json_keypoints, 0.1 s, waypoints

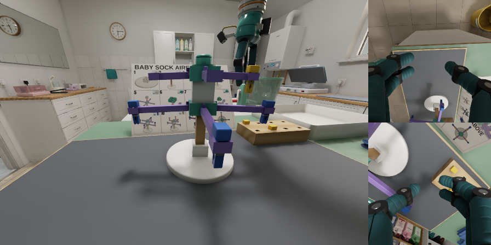R 541 -231 206, -1 -1 -100, 69 -72 0, 28, tips 0 -23 145, 12 22 146, -12 22 147. L 433 376 311, 0 0 -100, 100 -9 0, 46, tips 0 32 145, 12 -31 147, -12 -31 146. Base. Head -9 20. Camera 200 -13 211, 93 -14 -34, -15 -99 0
{"right": {"points": [542.9, -229.6, 325.6, 524.8, -213.6, 205.6, 557.9, -248.1, 205.6], "thumb": [0.0, -22.9, 145.3], "index": [11.5, 21.9, 146.5], "middle": [-11.5, 22.1, 146.8]}, "left": {"points": [432.8, 376.1, 431.5, 466.2, 373.4, 311.6, 400.6, 379.2, 311.3], "thumb": [0.0, 31.9, 145.2], "index": [11.5, -30.9, 146.6], "middle": [-11.5, -31.1, 146.2]}, "base": [0.0, 0.0, 0.000], "head": [-0.149, 0.351]}

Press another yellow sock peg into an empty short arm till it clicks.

{"right": {"points": [526.7, -316.3, 270.5, 503.3, -312.2, 150.4, 549.9, -322.6, 150.5], "thumb": [0.0, -23.0, 145.3], "index": [11.5, 21.5, 146.4], "middle": [-11.5, 22.2, 146.7]}, "left": {"points": [433.2, 375.2, 431.1, 466.2, 372.6, 311.2, 400.7, 378.6, 311.0], "thumb": [0.0, 32.5, 145.2], "index": [11.5, -31.0, 146.6], "middle": [-11.5, -31.5, 146.1]}, "base": [-0.6, 0.5, 0.000], "head": [-0.142, 0.351]}
